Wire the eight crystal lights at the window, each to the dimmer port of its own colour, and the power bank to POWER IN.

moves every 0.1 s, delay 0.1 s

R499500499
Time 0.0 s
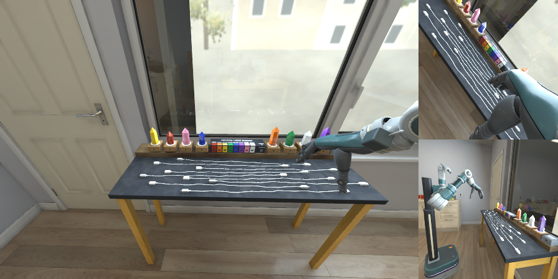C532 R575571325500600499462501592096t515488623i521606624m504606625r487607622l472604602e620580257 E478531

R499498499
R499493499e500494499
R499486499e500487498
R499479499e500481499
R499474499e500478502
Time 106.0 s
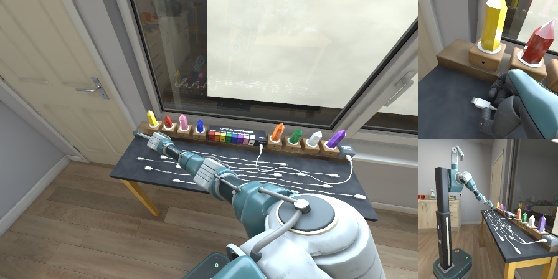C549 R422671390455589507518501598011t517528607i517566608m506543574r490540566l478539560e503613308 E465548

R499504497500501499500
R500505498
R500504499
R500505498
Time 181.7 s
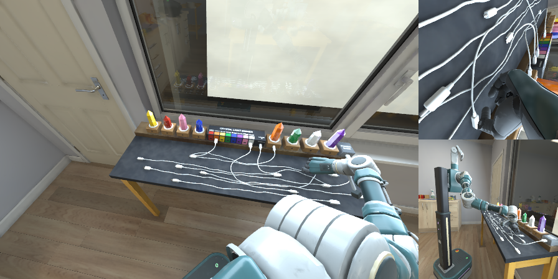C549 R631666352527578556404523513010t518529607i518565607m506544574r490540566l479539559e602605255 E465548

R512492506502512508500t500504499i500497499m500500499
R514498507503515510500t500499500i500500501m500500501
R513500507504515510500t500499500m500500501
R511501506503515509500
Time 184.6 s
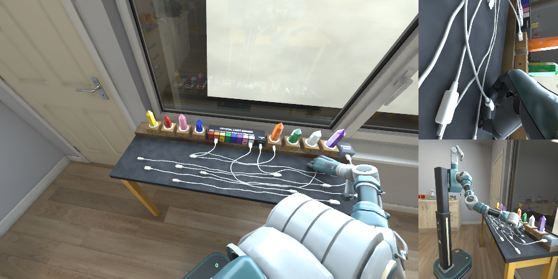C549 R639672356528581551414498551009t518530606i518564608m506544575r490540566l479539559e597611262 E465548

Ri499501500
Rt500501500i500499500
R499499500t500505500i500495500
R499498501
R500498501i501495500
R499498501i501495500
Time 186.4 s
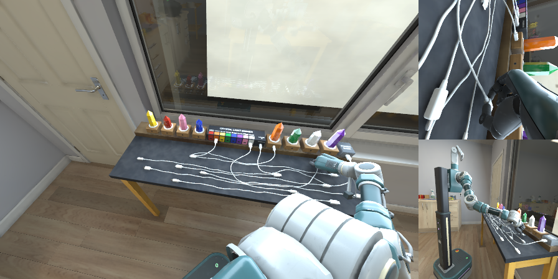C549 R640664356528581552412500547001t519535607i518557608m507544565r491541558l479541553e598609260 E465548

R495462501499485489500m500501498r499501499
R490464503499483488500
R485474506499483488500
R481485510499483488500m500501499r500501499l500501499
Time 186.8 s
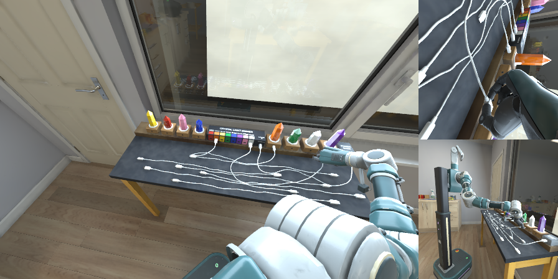C549 R636652358529576558405517526001t519535606i518557608m507545563r490542557l478541551e603603257 E465548

R484495514499487490500
R492499516499492494500
R499499513
hold
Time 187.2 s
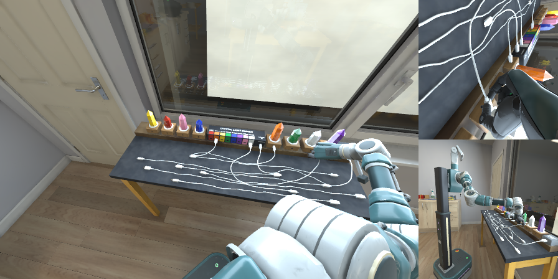C549 R633651363529575560404524516001t519535606i518557608m507545563r490542556l478542551e604601261 E465548

R499499501
hold
hold
R498506501500498500500
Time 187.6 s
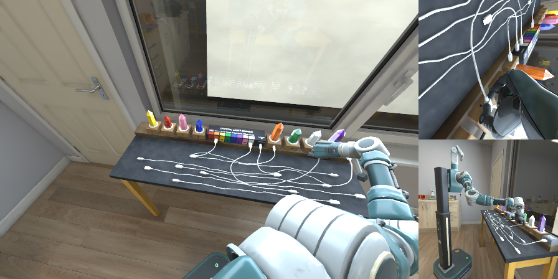C549 R633651363529575560404524516001t519535606i518557608m507545563r490542556l478542551e604601262 E465548

R498513503500496500500
R498517504499495500500
R498517504499495500500
R498514503499496500500
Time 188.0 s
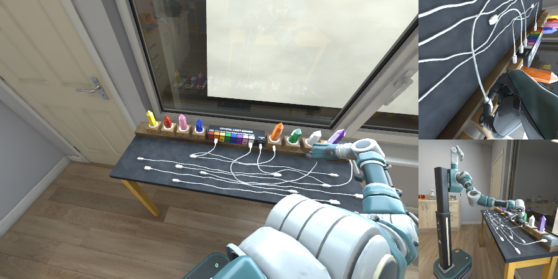C549 R633657365525575561403524510001t519535606i518557608m507545563r490542556l478542551e603602267 E465548

R498511502499497500500
R499506502499498500500
R499502502
R499499503
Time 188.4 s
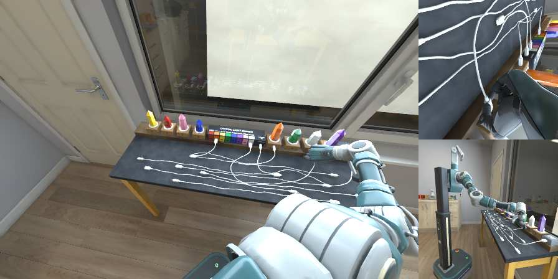C549 R633660366523576561403523507001t519535606i518557608m507545563r490542556l478542551e602602270 E465548

R499499502
R499499502
R499499502
R499499503
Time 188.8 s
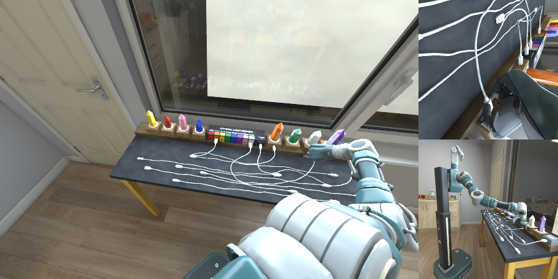C549 R633660367523576561403523507001t519535606i518557608m507545563r490542556l478542551e602602272 E465548

hold
R499499501
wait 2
R499499502t501525481i506475479r500501500
R499498503t501526480
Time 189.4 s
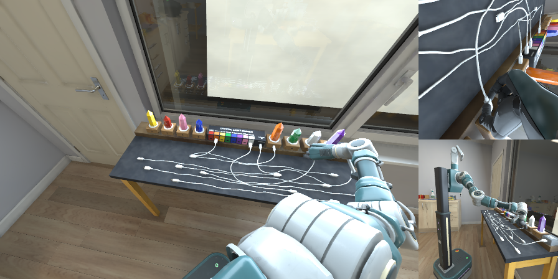C549 R633660368523576561403523507001t519535606i518557608m507545563r490542556l478542551e602602273 E465548

R498498504i506475478
R498497505
R498497506
R499497507
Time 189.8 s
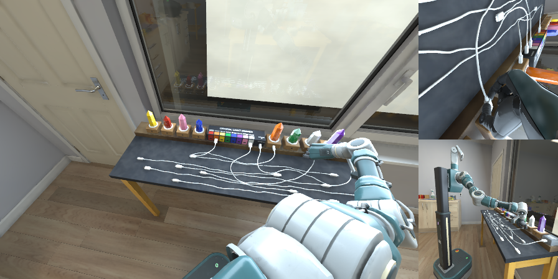C549 R633660369523576561403523507001t519536606i519558608m507545563r490543556l478542551e602602274 E465548

R499498507
R499498508
R499498509
R499497509
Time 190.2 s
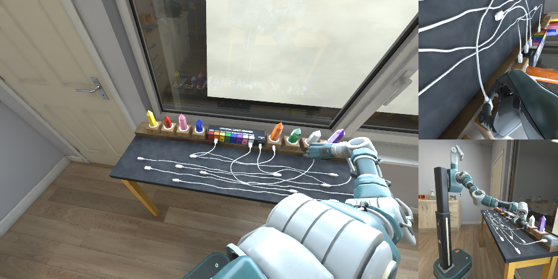C549 R633660370523576561403523507001t519536606i519558608m507545563r490543556l478542551e602601276 E465548

R498497509501500499500
hold
hold
R498499504
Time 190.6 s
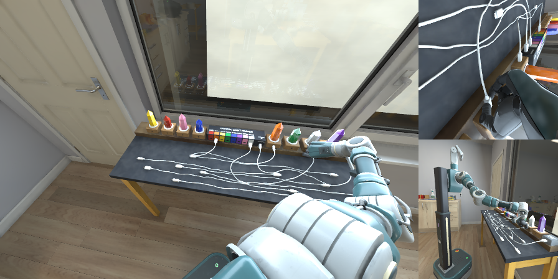C549 R633660371523576561403524507001t519536606i519558608m507545563r490543556l478542551e601601276 E465548

hold
hold
hold
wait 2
R498499501t500517490i503482489
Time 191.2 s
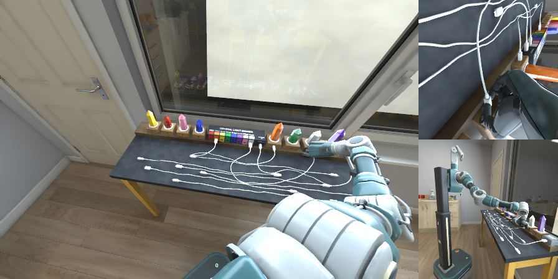C549 R633660371523576561403524507001t519536606i519558608m507545563r490543556l478542551e601601276 E465548

R498499500t500503499i501496499
R498500499t500499500i500501500
R497500498t500498500i499502500
R497500495t500498500i499503500
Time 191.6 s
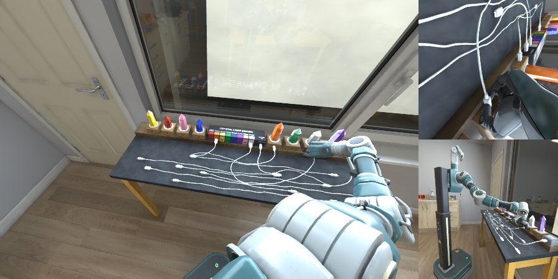C549 R633660370523575561403524507003t519534607i519559608m507545563r490543556l478542551e602601275 E465548

R498500492499502500500t500497500i500503500
R498500489498504500500t500496500i500504500m500499503r500498502l500498502e503499491
R497499489498505501500t499497500m500498507r500497504l500499503
R496499490498505501500t499499500i499502500m500498507r500498506l501498506
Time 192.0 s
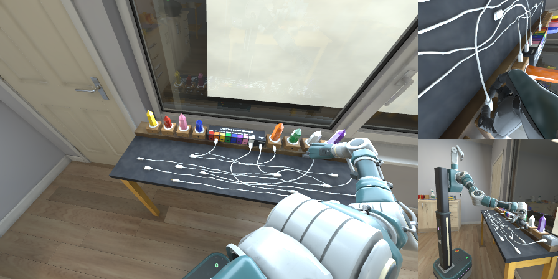C549 R633660366526577558403523511009t519530607i518563608m507544567r490541559l478541553e603601270 E465548

R497499492498505501500m500499507l500500504
R498499495499504500500m500500505r500500503l500500502
Rr500500502l500500502
Rt499500500r500500502
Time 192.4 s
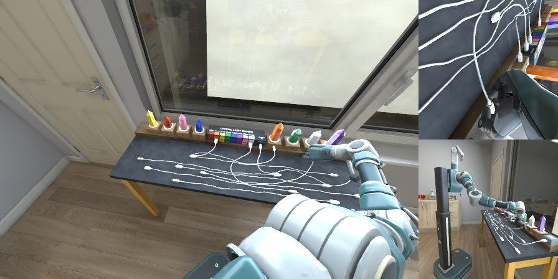C549 R632660365528578556404523516009t518530607i518564608m507543573r490540564l478540557e603602267 E465548

Rm500500501r500500502
Rr500500502l500500501
Rt500505500i501495500r500500502l501499502
R497500499
Ri500495500
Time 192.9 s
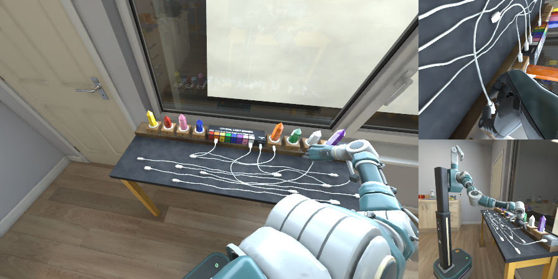C549 R632660365528578556404523515003t517533607i518560608m507543574r490540566l479539559e603602267 E465548

Rt500502500i500496500
hold
Rt500502500
R500499500t500499499i500499499
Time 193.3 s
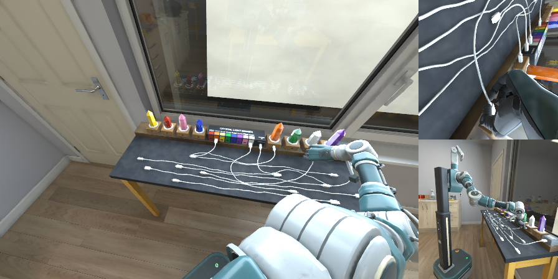C549 R632660364528578556404523515000t517536607i518557608m507543574r490540566l479539560e603602267 E465548

R502500502t501502498i501496498m500500499r500500499l500500499
R502500504t501507496i502491495m500500497r500500497l500500497
R501500504t502512493i503487492m500500497
R499498505t501510495i502490494m500500497r500500497l501500497
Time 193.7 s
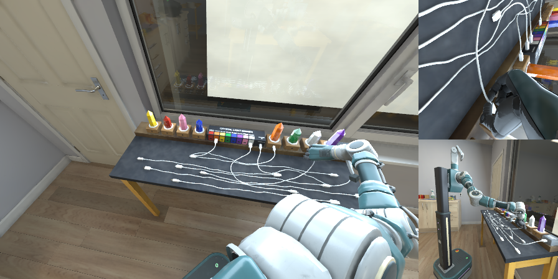C549 R633661366528578556404523515000t518538604i519553606m507543571r490540563l479539557e603602269 E465548

R499497507t501508497i502491496m500500497r500500497l501501498
R499497508t500506498i501493497m500500497r500500497l501501498
Rm500500497r500500497l500500498
Rt500505499i500494498m500500497r500500497l500500498
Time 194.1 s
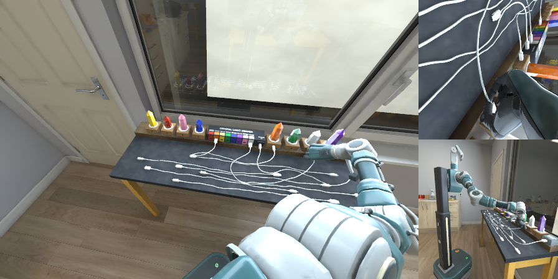C549 R633661367528578555404523515000t518538604i519553606m507543568r490540560l479540554e603602271 E465548

Rt500504499i501495499m500500497l500500498
Rt500503499i500496499m500500497r500501498l500501498
Ri500497499m500501498
R498497508t500502500i500498500r499501499l500501499
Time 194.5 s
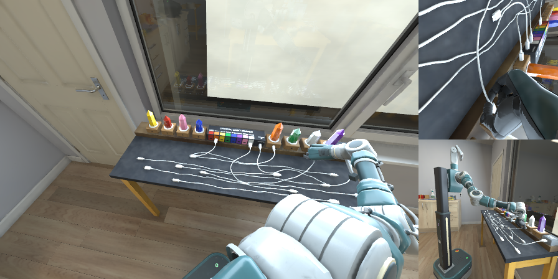C549 R633661367528578555404523515000t518537604i519553606m507544564r491541558l479541552e603602271 E465548

R498497509t500502501r499501499
R498497511
R498497513m500500501r500501500l500500501
R498496514r500501501
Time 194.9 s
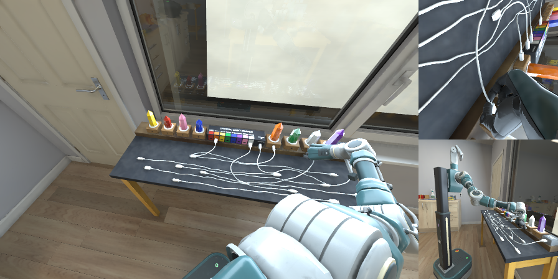C549 R633661368528578556404523515000t519537605i519553606m507544564r490542557l478541552e602602272 E465548

R498496513
R498494512
R498494512
Rt499502500i500499500m500500501
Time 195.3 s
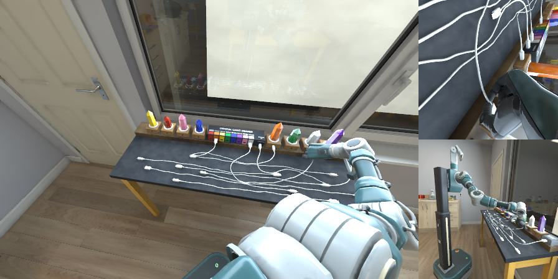C549 R633662368528579555404523515000t519537604i519553606m507544565r490542558l478541553e602602273 E465548

Rl501500501
Rr500500501
hold
R498494508t499501501i500500501m500500502r500499502l501500501
R498495504t498499502i499504502m500498504r500500503l501498503
R497495501t499498502i499506502m499500507r500498505l500499503
R497495498t498498502i499506502
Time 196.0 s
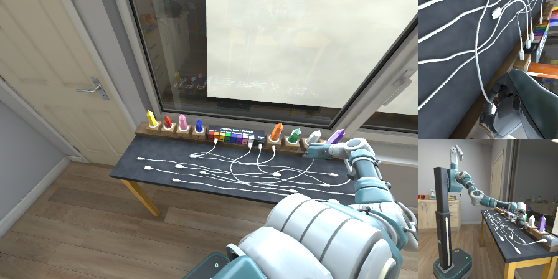C549 R633661367528578556404523515000t519536605i519554606m507543568r490542561l479540555e602602271 E465548

R497492497i499506502m500501504r500498503l500500502
R498487497t497499501i499502501m500500502r500500502
R498484496l500500502
R498485495t498500500m500500501
